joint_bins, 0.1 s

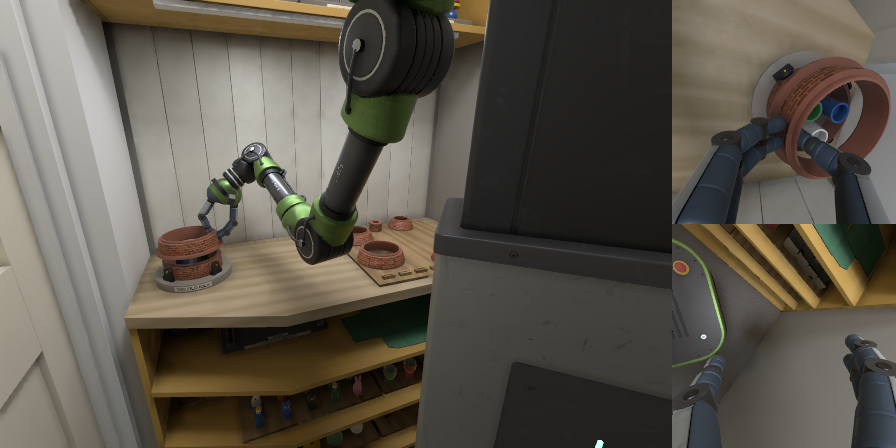R joints -25 -26 122 11 -105 26, 310 -107 738, 45 8 -89, 89 -4 45, 126, tips 0 -75 146, 12 74 147, -12 74 147. L joints 59 23 96 -56 -97 -120, 236 741 937, -22 19 -96, -72 63 29, 5, tips 0 15 144, 12 -7 146, -12 -7 146. Torso joints 585. Base. Camera -397 110 1239, 87 37 -32, 39 -92 0

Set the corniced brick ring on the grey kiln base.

128 128 128 128 128 128 255 128 128 128 128 128 128 128 128 128 128 128 128 128 128 128 0 128 128 128 128 128 128 128 128 128 128 128 128 128
